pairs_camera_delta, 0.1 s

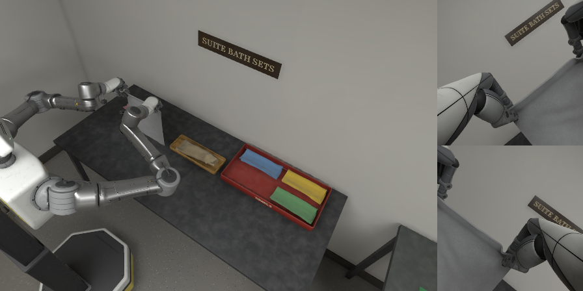R -328 -193 1514, 16 21 96, 40 -91 13, 0, tips 17 39 136, 18 56 136, 7 48 68, -11 47 60. L -505 -290 1579, 29 27 92, -60 80 -5, 0, tips 17 -39 135, 18 -56 136, 7 -48 68, -11 -46 60. Base. Camera 1433, 6 -64 -77

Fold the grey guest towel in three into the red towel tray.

R: position x=+0 y=+0 z=+0 thumb thumb_x=+3 thumb_y=+27 thumb_z=-10 index index_x=+4 index_y=-24 index_z=-10 middle middle_x=+0 middle_y=-1 middle_z=+1 ring ring_x=+0 ring_y=-1 ring_z=+0 | L: position x=+0 y=+0 z=+0 rotation rx=+0.0 ry=+0.0 rz=-0.1 thumb thumb_x=+3 thumb_y=-26 thumb_z=-10 index index_x=+5 index_y=+24 index_z=-11 middle middle_x=+0 middle_y=+0 middle_z=+0 ring ring_x=+0 ring_y=+0 ring_z=+0 | base forward=+0 left=+0 turn_left=+0.0
